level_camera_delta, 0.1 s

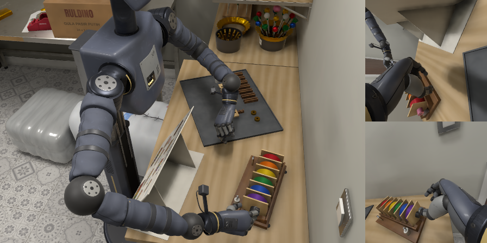R 158 982 620, 41 57 71, 91 -17 -39, 22, tips 15 21 124, 15 73 125, 6 44 74, -10 40 66, -21 39 59. L 139 1067 1004, 33 88 -33, 67 3 74, 20, tips 15 -23 124, 15 -71 126, 6 -44 74, -10 -40 66, -22 -39 60. Base. Camera 1170, -3 69 72, 100 4 0

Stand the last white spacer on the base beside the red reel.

R500500500500500500499t500499500i500500500m500500500r500500500l500500500 L499500568501494500499t500500500i500500499m500500500r500500500l500500501 B500500500
